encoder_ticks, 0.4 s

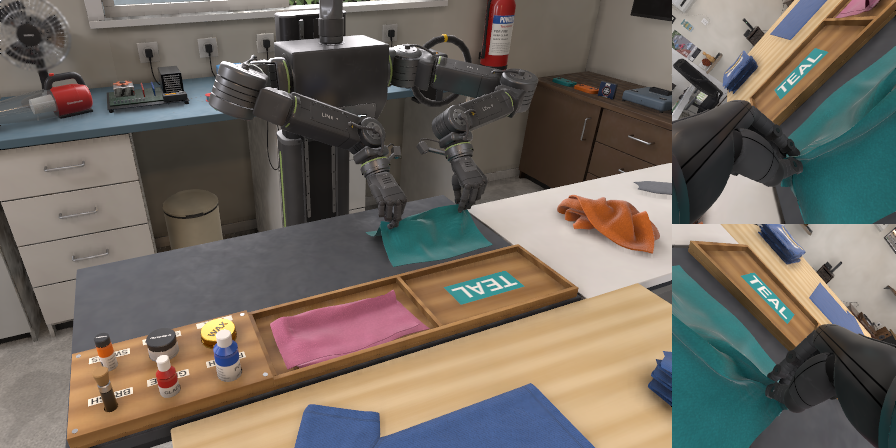R joints 104 25 -118 119 46 -68 104, 494 -32 64, 7 1 -100, 99 9 7, 0, tips 14 25 104, 20 36 103, 5 35 104, -8 36 47, -18 35 42. L joints 78 54 -90 127 38 -75 77, 491 151 64, 8 0 -100, -100 5 -8, 0, tips 15 -25 105, 19 -36 103, 4 -31 102, -8 -36 47, -18 -35 43. Torso joints 640. Base. Camera 1355 -514 618, -81 32 -49, 38 93 -1
3233,2338,704,3396,2572,1277,3226,0,14,25,104,20,36,103,5,35,104,-8,36,47,-18,35,42,2933,2657,1027,3494,2480,1193,2928,0,15,-25,105,19,-36,103,4,-31,102,-8,-36,47,-18,-35,43,640,0,0,2048

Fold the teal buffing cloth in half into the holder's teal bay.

3239,2339,708,3398,2580,1276,3222,0,15,49,95,14,27,99,3,26,98,-9,36,47,-18,35,43,2945,2657,1022,3495,2490,1192,2928,0,15,-51,94,15,-27,98,3,-26,98,-8,-35,47,-18,-34,43,639,0,0,2048
